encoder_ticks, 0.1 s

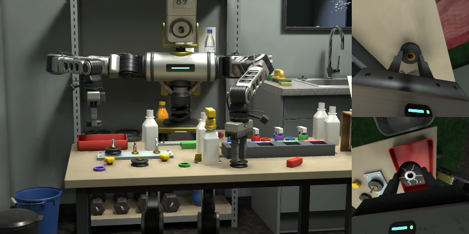R joints 117 84 -114 128 -87 89 -56, 322 -330 103, 1 1 -100, -99 -17 -1, 58. L joints 96 18 -120 47 -66 74 80, 599 198 33, 0 0 -100, 83 -56 0, 40. Torso joints 342. Base. Camera 2453 14 464, -99 -1 -16, -1 100 0
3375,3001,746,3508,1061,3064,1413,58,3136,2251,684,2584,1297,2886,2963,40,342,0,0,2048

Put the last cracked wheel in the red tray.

3354,3037,734,3517,1031,3056,1402,48,3136,2251,684,2584,1297,2886,2963,40,342,0,0,2048
